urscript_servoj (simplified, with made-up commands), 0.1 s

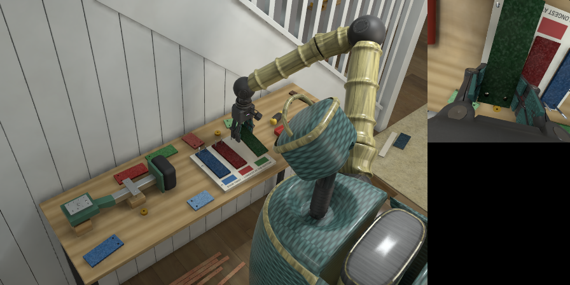R joints 151 44 10 118 -61 -52 43, 623 -393 81, 0 -1 -100, 16 99 -1, 54. Torso joints 580. Camera -238 686 1289, 51 -53 -68, -72 -69 1
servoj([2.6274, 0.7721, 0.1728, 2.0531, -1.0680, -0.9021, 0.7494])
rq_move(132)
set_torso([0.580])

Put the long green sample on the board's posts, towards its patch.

servoj([2.5829, 0.7605, 0.1590, 2.0591, -1.0949, -0.8464, 0.7687])
rq_move(152)
